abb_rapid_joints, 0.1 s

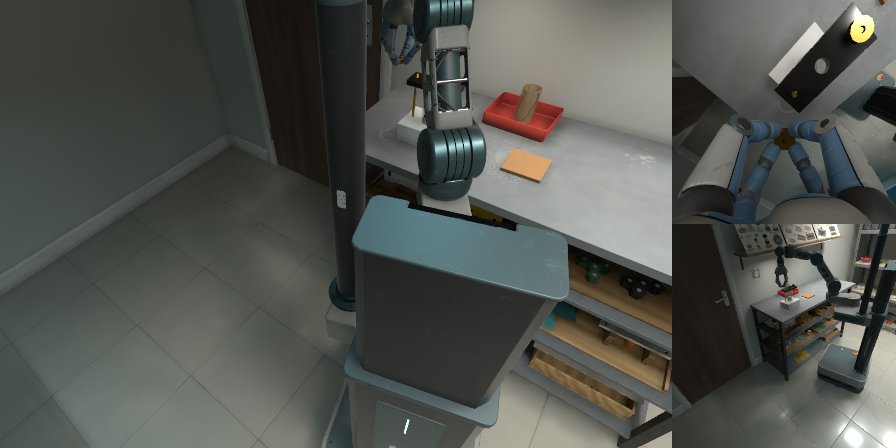R joints -15 -13 28 56 1 96 -137, 607 247 1107, 0 0 -100, -96 28 0, 21, tips 0 -19 157, 20 0 157, 0 21 157, -20 0 157. Torso joints 576. Base. Camera -452 12 1564, 63 28 -73, 36 -93 -5
MoveAbsJ [-15.1,-12.8,28.0,56.0,1.4,95.9,-137.0], vmax, fine, tool0;
g_MoveTo 20.8;
Set_thumb [0.0,-18.9,156.7];
Set_index [20.3,0.0,157.1];
Set_middle [0.0,20.9,156.8];
Set_ring [-19.5,0.0,156.8];
Set_torso [576.4];
Set_base [0.0,0.0,0.0];

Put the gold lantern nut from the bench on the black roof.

MoveAbsJ [-7.8,-17.4,26.3,59.3,2.1,94.4,-165.1], vmax, fine, tool0;
g_MoveTo 6.1;
Set_thumb [0.0,-4.7,149.5];
Set_index [-2.5,0.0,144.5];
Set_middle [0.0,-1.4,144.4];
Set_ring [2.6,0.0,144.4];
